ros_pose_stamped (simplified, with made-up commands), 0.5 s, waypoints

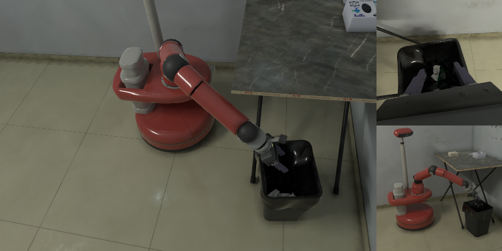R 602 -466 436, 62 2 -78, 16 -98 11, 70. Camera 496 -1104 1487, -22 57 -79, 97 21 -12
pose: {position: {x: 0.6021, y: -0.4660, z: 0.4362}, orientation: {x: 0.940, y: 0.092, z: 0.329, w: 0.024}}
gripper: {position: 0.0698}

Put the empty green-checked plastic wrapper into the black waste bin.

finished: true
